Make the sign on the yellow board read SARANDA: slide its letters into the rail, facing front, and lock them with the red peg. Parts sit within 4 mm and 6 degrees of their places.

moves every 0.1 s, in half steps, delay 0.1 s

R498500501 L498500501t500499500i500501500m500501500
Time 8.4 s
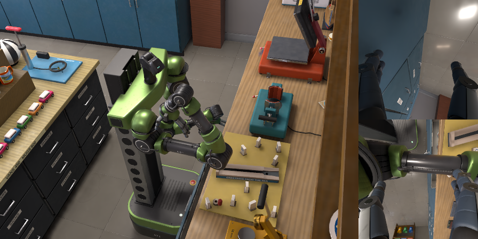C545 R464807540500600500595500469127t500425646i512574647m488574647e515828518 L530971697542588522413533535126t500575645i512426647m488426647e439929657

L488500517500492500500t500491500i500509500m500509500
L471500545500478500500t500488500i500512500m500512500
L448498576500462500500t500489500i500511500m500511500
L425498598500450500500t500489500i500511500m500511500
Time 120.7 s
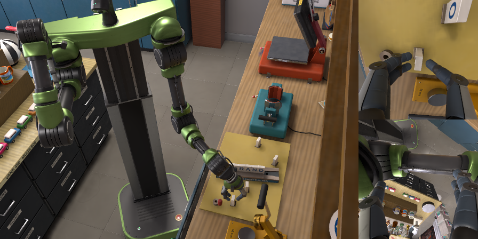C545 R363707526500600500527500404127t500425646i512574647m488574647e372728471 L530880496500600500597500474025t500523645i512480647m488480647e475831578

Lt500496500i500505500m500505500
Lt500496500i500505500m500505500
Lt500496500i500505500m500505500
Lt500496500i500505500m500505500
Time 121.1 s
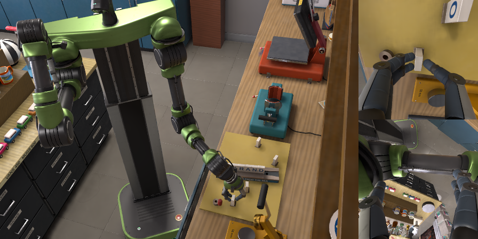C545 R363707526500600500527500404127t500425646i512574647m488574647e372728471 L530880495500600500597500474015t500518645i512486647m488486647e475831578

L499496503t500501500i500505500m500505500
L500482504500498500500t500489495i500509496m500509496
L503464505500492500500t500476488i500517491m500517491
L513444509500472500500t500467480i500524486m500524486
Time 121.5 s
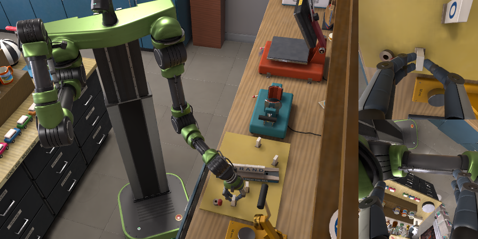C545 R363707526500600500527500404127t500425646i512574647m488574647e372728471 L530879496500600500597500474010t500517645i512490647m488490647e475831578

L522436514499450498500t500469482
L535448521497424499500
L542466526492406497500
L545484529483394493500
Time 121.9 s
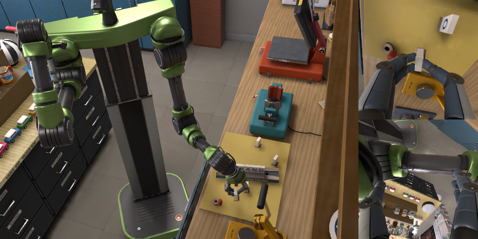C545 R363707526500600500527500404127t500425646i512574647m488574647e372728471 L533870497500600499600500500007t500514643i512490646m488490646e477831574

L546494531472390487500
L545500534458392482500
L544500536446394480500
L544500536440396482500
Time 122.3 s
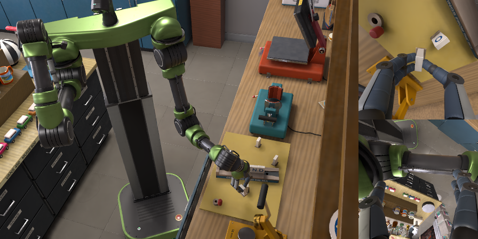C545 R363707526500600500527500404127t500425646i512574647m488574647e372728471 L542868502510598486580500560007t500514643i512490646m488490646e479830573

L543500535439398489500
L547500533442400499500
L546502531444400507500
L548500530446402517500
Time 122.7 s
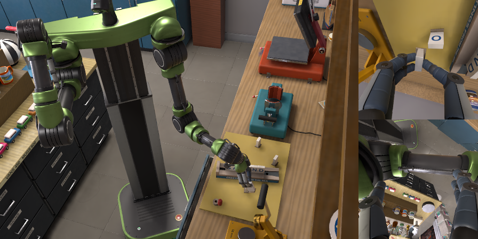C545 R363707526500600500527500404127t500425646i512574647m488574647e372728471 L550868507533588465532524592007t500514643i512490646m488490646e477832579

L549500532449404523500
L551498531451408528500t500471484m500525486
L551498531453408532500
L551498531453410536500
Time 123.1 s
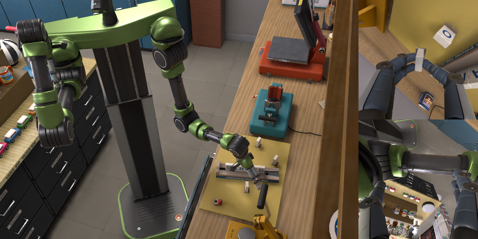C545 R363707526500600500527500404127t500425646i512574647m488574647e372728471 L559868512544581461474553581007t500514644i512490646m488490646e480831580

L549498532454410538500
L550498529454412538500
L550498529454410538500
L550498529457410539500
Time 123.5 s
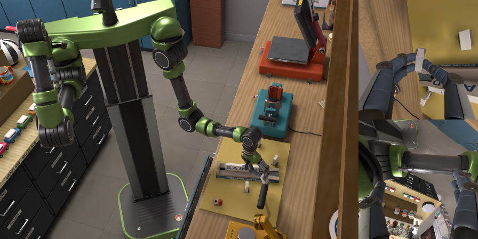C545 R363707526500600500527500404127t500425646i512574647m488574647e372728471 L568868517547581464428559537007t500514644i512490646m488490646e485830580

L550496529461410543500
L550496529465408548500
L552496528472406553500
L552496528482404560500
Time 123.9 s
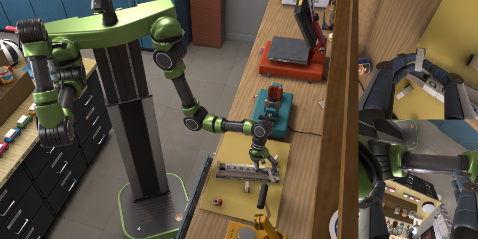C545 R363707526500600500527500404127t500425646i512574647m488574647e372728471 L577868522544584470411539479007t500514644i512490646m488490646e492829581

L552496526491404564500
L552496526502402568500
L552496524510402566500
L547498524512404557500
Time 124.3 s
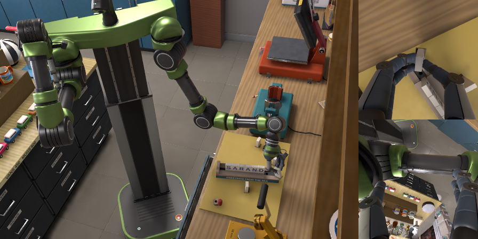C545 R363707526500600500527500404127t500425646i512574647m488574647e372728471 L586868526523596484430505429007t500514644i512490646m488490646e505824579

L540504523508414540500
L527510518506436522500t500472485i500525486
L515514513503460510500
L505510506501480502500
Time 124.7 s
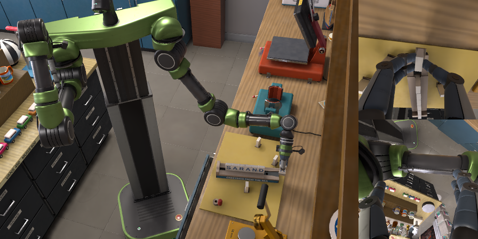C545 R364707526500600500527500404127t500425646i512574647m488574647e372728471 L594870530500600496475496403007t500514644i512490646m488490646e516818577

hold
hold
hold
hold
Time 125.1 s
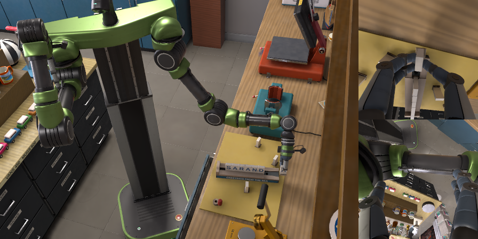C545 R363707526500600500527500404127t500425646i512574647m488574647e372728471 L595871531499600497484497401007t500514644i512490646m488490646e515818577

hold
L496498502
hold
hold
L496496502
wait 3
L496506500515500499500
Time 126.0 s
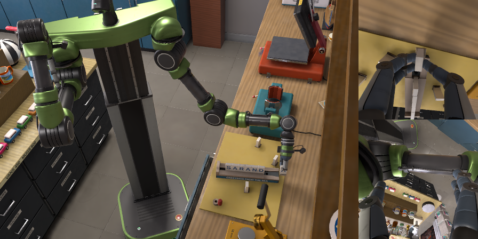C545 R363707526500600500527500404127t500425646i512574647m488574647e373728471 L594871531500600497484497401007t500514644i512490646m488490646e515818577

L493514499526500499500
L486516498524500499500
L476514501
L459510507
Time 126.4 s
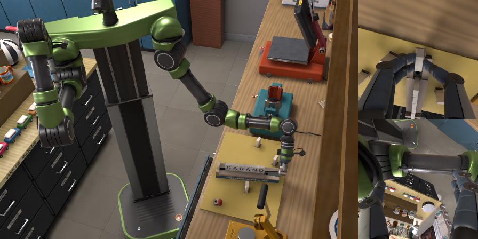C545 R363707526500600500527500404127t500425646i512574647m488574647e372728471 L594873531500600507484507402007t500514644i512490646m488490646e515818575

L443506512
L429502514
L422498513
L419498512
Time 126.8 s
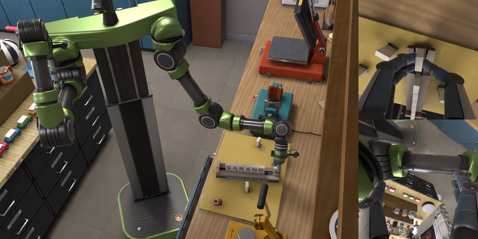C545 R363707526500600500527500404127t500425646i512574647m488574647e373728471 L585875532500600509484509402007t500514644i512490646m488490646e508822577

L423498511
L435498509
L452498507
L470498506
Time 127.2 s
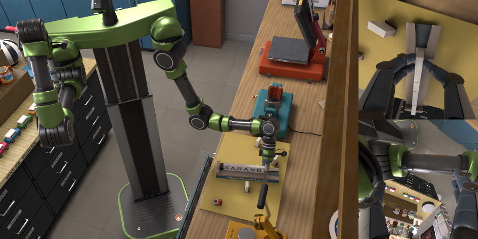C545 R363707526500600500527500404127t500425646i512574647m488574647e373728471 L572875534500600509484509402007t500514644i512490646m488490646e496828581

L480498505m500526485
hold
hold
hold
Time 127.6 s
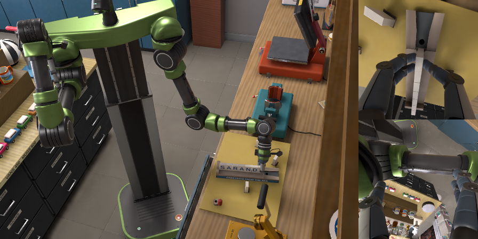C545 R363707526500600500527500404127t500425646i512574647m488574647e373728471 L569875535500600509484509402007t500514644i512490646m488490646e493829582

L496500502t500485494i500514494m500514494
L496498502t500501500i500501500m500501500
L496486500t500501500i500499500m500499500
L489468496500502500500t500502500i500497500m500497500
L473452482500512500500t500502500i500496500m500496500
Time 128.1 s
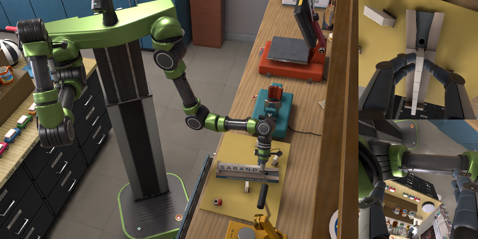C545 R363707526500600500527500404127t500425646i512574647m488574647e373728471 L568875535500600509484509402011t500517644i512489647m488489647e493829582

L452444465497522499500t500508500i500489500m500489500
L425458445496534500500t500517501i500481500m500481500
L404474431496544502500t500514501
L390490420496552502500t500508501
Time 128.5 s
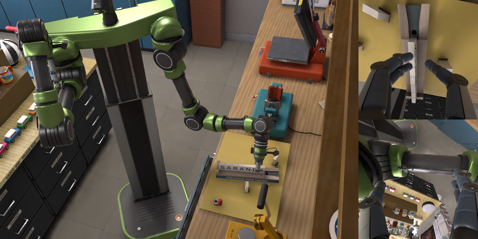C545 R363707526500600500527500404127t500425646i512574647m488574647e373728471 L561867529501600508473508404029t500525645i512479647m488479647e491829581

L386496415495556503500
L386498415495558503500t500501500
L387498417495558504500
L388498414494558505500
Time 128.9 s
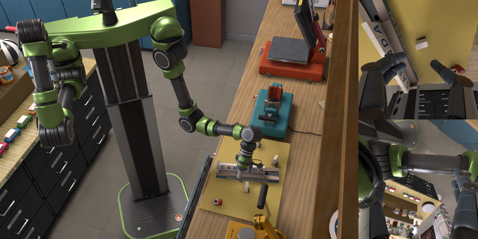C545 R363707526500600500527500404127t500425646i512574647m488574647e373728471 L542866515503600505444506418047t500533646i512468646m488468647e485830579

L388504416494556505500
L397516421495552504500
L410528433495546504500
L434534452497532504500
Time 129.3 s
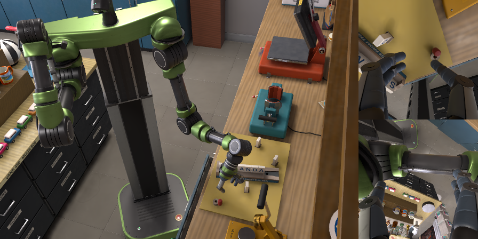C545 R363707526500600500527500404127t500425646i512574647m488574647e373728471 L523866500502600502419502441048t500533645i512468646m488468647e482830575

L460532473497520504500
L481522489
hold
hold
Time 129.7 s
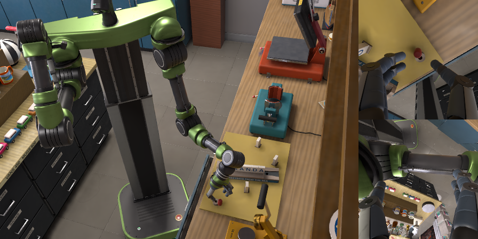C545 R363707526500600500527500404127t500425646i512574647m488574647e373728471 L514872493500600501411501455048t500533645i512468646m488468647e481830572

hold
hold
hold
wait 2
L501498502
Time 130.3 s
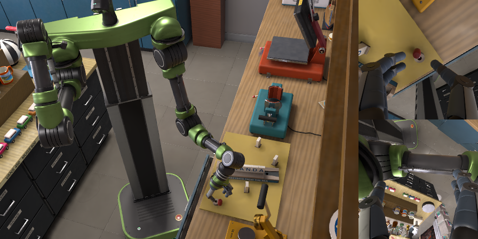C545 R363707526500600500527500404127t500425646i512574647m488574647e372728471 L514872493500600500411500455048t500533645i512468646m488468647e481830572

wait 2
L502516504t500495500i500505500m500505500
L502534504
L500548504500502500500t500495500i500505500m500505500
L500548504t500495500i500505500m500505500
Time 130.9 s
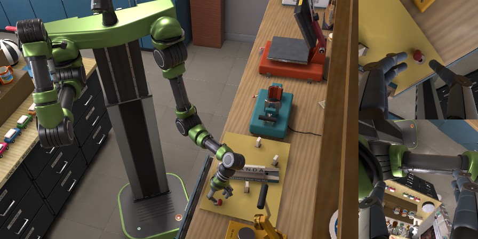C545 R363707526500600500527500404127t500425646i512574647m488574647e372728471 L514876493500600500411500455040t500529645i512472646m488472647e481830572

L499538503t500495500i500505500m500505500
L499526503t500495500i500505500m500505500
L499514503t500495500i500505500m500505500
Lt500495500i500505500m500505500
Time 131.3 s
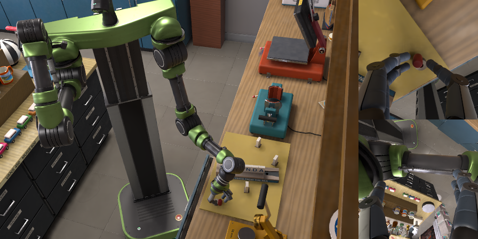C545 R363707526500600500527500404127t500425646i512574647m488574647e372728471 L514882494500600500411500455029t500524645i512477646m488477647e481830573

Lt500495500i500505500m500505500
Lt500495500i500505500m500505500
Lt500495500i500505500m500505500
Lt500495500i500505500m500505500
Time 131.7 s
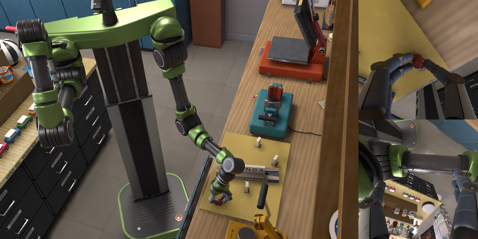C545 R363707526500600500527500404127t500425646i512574647m488574647e372728471 L514883494500600500411500455018t500518645i512483646m488483647e481830573

Lt500495500i500505500m500505500
Lt500499500i500501500m500501500
L501492502t500487494i500510496m500509496
L501484502t500476487i500519491m500519491
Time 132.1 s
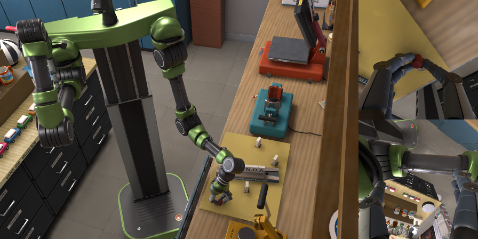C545 R363707526500600500527500404127t500425646i512574647m488574647e372728471 L514883494500600500410500455014t500516646i512485647m488485647e481830573

L501474502t500468480i500526487m500526487
L499468503
L501462502t500471483i500526487m500526487
L508456498500498500500
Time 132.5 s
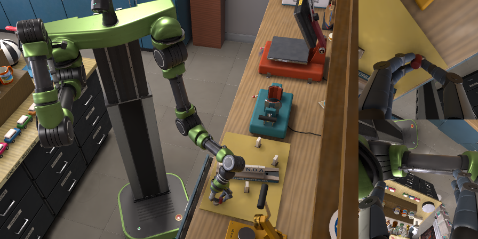C545 R363707526500600500527500404127t500425646i512574647m488574647e372728471 L514879494500600500411500455009t500512643i512486646m488486646e481830573

L530444494500494500500
L557440490500488500500
L586452485500484500500
L606472484500480500500
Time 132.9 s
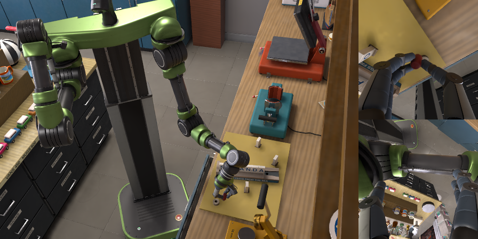C545 R363707526500600500527500404127t500425646i512574647m488574647e372728471 L521870492500600500413500451009t500512644i512486646m488486646e484829570

L615488489500478500500
L615494495499478498500
L609496505499480498500
L604498514499480498500
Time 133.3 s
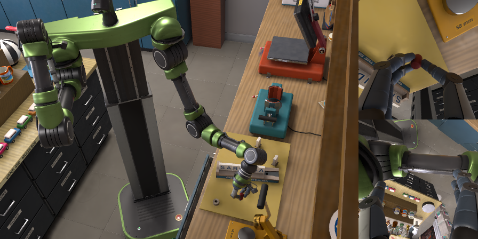C545 R363707526500600500527500404127t500425646i512574647m488574647e372728471 L541868490500600500420500441009t500512644i512486646m488486646e494824563

L595498527499480498500
L587498538499480498500
L578498551500480500500
L573498563500480500500
